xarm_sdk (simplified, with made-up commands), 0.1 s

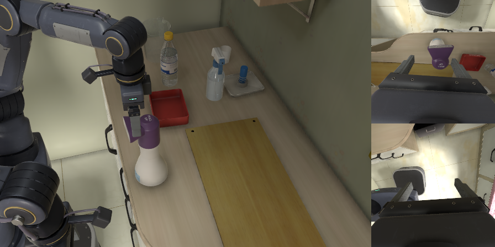R 333 -369 248, 7 -3 -100, 4 -100 4, 110. L 461 -22 278, 0 0 -100, -7 100 0, 96. Base. Camera 490 -688 918, 10 70 -71, 99 -13 2
right.set_servo_cartesian([332.6, -368.8, 247.8, 177.9, -3.7, 2.4])
right.set_gripper_position(850)
left.set_servo_cartesian([460.7, -22.2, 277.6, 179.9, -0.2, -176.2])
left.set_gripper_position(742)
base.move(0.0, 0.0, 0.0)

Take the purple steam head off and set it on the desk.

right.set_servo_cartesian([374.8, -364.1, 217.5, 174.8, -9.7, 6.2])
left.set_servo_cartesian([483.1, -0.9, 277.8, 180.0, 0.3, -171.1])
base.move(0.1, 0.0, 0.0)
